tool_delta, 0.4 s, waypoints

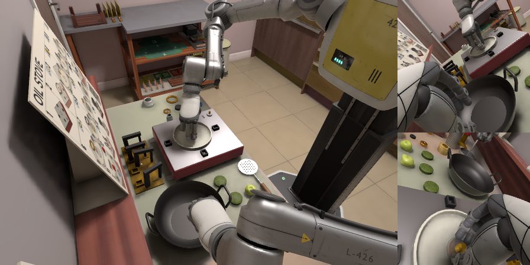R -15 614 638, -1 100 2, -15 1 -99, 21, tips 15 31 134, 26 69 135, 7 69 135, -11 44 70. L 27 541 246, -9 98 18, 42 20 -88, 26, tips 15 -30 134, 25 -71 135, 7 -72 135, -11 -43 71. Base. Camera 699, 1 69 72, 100 -1 0

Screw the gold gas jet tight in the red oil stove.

R498500499499500409500t500500500i500499500m500500500r500499501 L500500500500500500501t500500500i500500500m500500500r500500500 B500500500
